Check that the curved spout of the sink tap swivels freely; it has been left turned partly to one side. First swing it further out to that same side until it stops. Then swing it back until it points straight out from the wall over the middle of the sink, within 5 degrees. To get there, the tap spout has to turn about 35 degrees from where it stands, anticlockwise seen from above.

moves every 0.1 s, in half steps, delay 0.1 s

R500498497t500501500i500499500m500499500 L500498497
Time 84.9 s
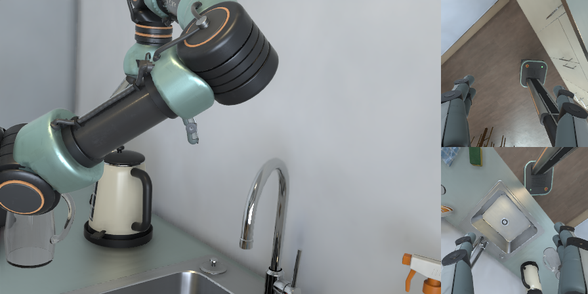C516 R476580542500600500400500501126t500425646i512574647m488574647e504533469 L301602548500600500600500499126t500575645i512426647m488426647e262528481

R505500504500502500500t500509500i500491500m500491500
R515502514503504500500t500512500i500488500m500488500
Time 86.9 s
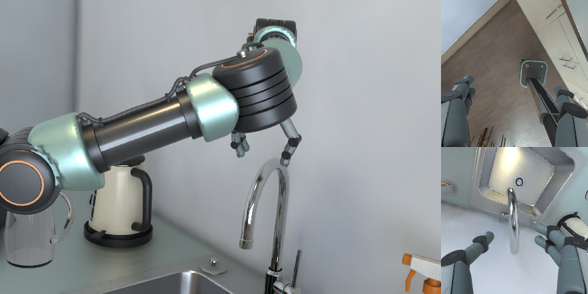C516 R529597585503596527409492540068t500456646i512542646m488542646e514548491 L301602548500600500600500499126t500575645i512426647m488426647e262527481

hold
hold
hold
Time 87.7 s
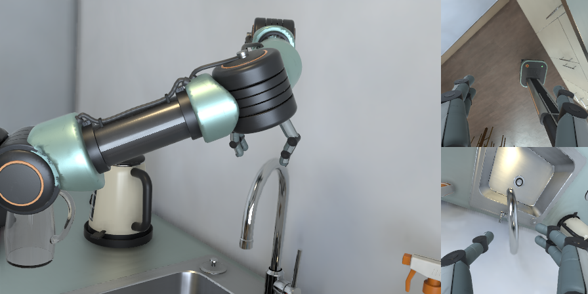C516 R528597585504596527409492540069t500456646i512542646m488542646e515548491 L301602548500600500600500499126t500575645i512426647m488426647e262527481

R502520503t500512500i500488500m500488500
R502532506i500488500m500488500
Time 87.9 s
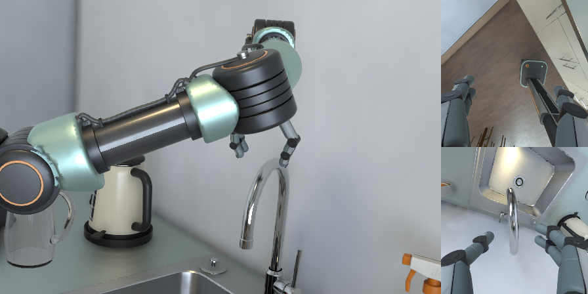C516 R528599585504596527409492540065t500458646i512541646m488541646e515549491 L301602548500600500600500499126t500575645i512426647m488426647e262527481

R501538509t500512500i500488500m500488500
R501538509t500513500i500488500m500488500
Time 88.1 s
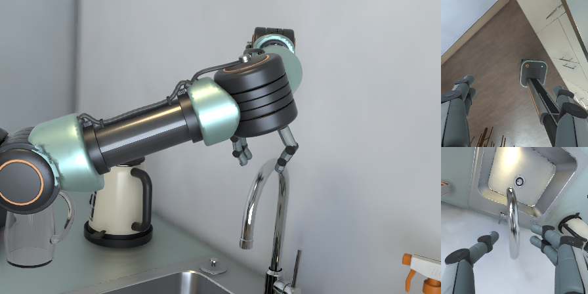C516 R529602586503596527409492540049t500466646i512532647m488532647e515550492 L301602548500600500600500499126t500575645i512426647m488426647e262527481

R501534509t500513500i500488500m500488500
R499524506i500492500m500492500
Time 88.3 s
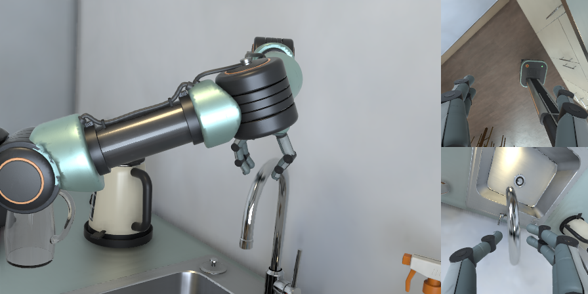C516 R529607588503596527409492540035t500473646i512526647m488526647e516551493 L301602548500600500600500499126t500575645i512426647m488426647e262527481

R498514501t500509497i500494498m500494498
R499506498t500504500i500497500m500497500
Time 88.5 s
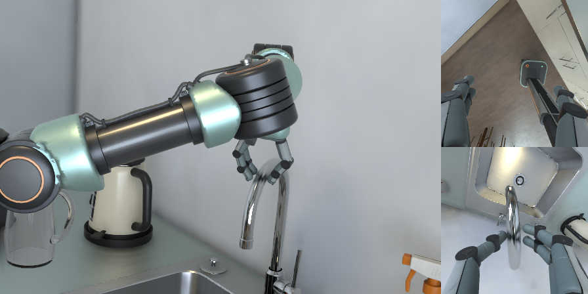C516 R529609588503596527409492540024t500479646i512521647m488521647e516552494 L301602548500600500600500499126t500575645i512426647m488426647e262527481

Rt500507498i500496499m500496499
Rt500515494i500489497m500489497
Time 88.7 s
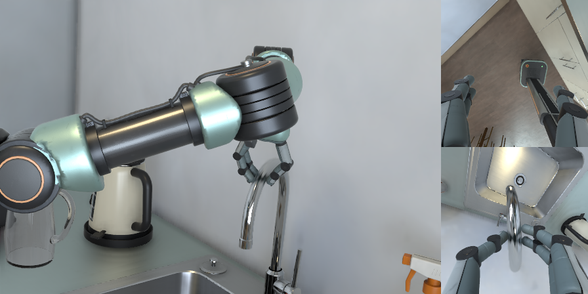C516 R529610588503596527409492540020t500481645i512519646m488519646e516552494 L301602548500600500600500499126t500575645i512426647m488426647e262527481

Rt500523488i500482493m500483493
R502498496500496500500t500520491i500485495m500486495
R509496491502490499500t500518492m500488496 L496500498
